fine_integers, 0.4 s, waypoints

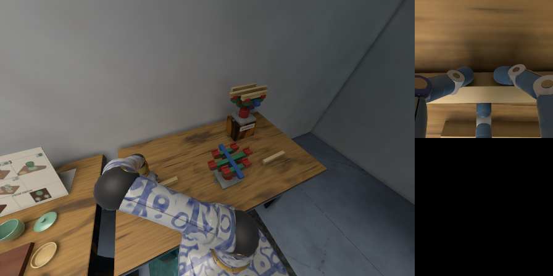R 484 258 33, 0 -1 -100, -49 -87 0, 30, tips 0 -22 146, 19 10 146, -22 13 147. Base. Head -24 45. Camera 15 118 803, 65 -29 -70, -41 -91 0
48426,25813,3281,30342,-7919,59,2967,0,-2153,14642,1895,1001,14581,-2212,1278,14696,0,0,0,-4216,7817

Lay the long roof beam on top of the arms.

47394,21317,11785,30347,-7903,61,1592,0,-1968,14579,1595,1202,14577,-1722,932,14501,12,30,0,-4221,7821
